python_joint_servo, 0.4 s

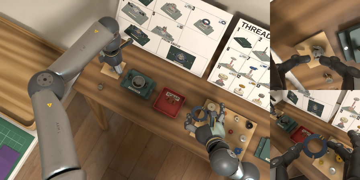R joints 7 -2 -20 126 -61 -78 142, 505 40 165, 64 42 -64, 55 -83 1, 51, tips 0 -35 145, 23 78 145, 0 34 146, -23 78 145. L joints 80 47 -95 64 -75 -4 163, 604 425 29, 2 4 -100, -56 -83 -5, 16, tips 0 17 129, 23 -101 131, 0 -16 130, -23 -102 129. Torso joints 745. Camera 158 120 1271, 29 14 -95, 40 -91 -1
right.servo_j([0.119, -0.039, -0.348, 2.207, -1.073, -1.366, 2.479])
right.gripper.move(0.051)
right.move_thumb(0.000, -0.035, 0.145)
right.move_index(0.023, 0.078, 0.145)
right.move_middle(0.000, 0.034, 0.146)
right.move_ring(-0.023, 0.078, 0.145)
left.servo_j([1.393, 0.817, -1.657, 1.115, -1.311, -0.062, 2.845])
left.gripper.move(0.016)
left.move_thumb(0.000, 0.017, 0.129)
left.move_index(0.023, -0.101, 0.131)
left.move_middle(0.000, -0.016, 0.130)
left.move_ring(-0.023, -0.102, 0.129)
torso.move(0.745)

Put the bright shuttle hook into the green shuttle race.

right.gripper.move(0.037)
right.move_thumb(0.000, -0.024, 0.143)
right.move_middle(0.000, 0.016, 0.143)
left.servo_j([1.372, 0.812, -1.658, 1.102, -1.290, -0.065, 2.837])
left.move_thumb(0.000, 0.018, 0.129)
left.move_index(0.023, -0.103, 0.129)
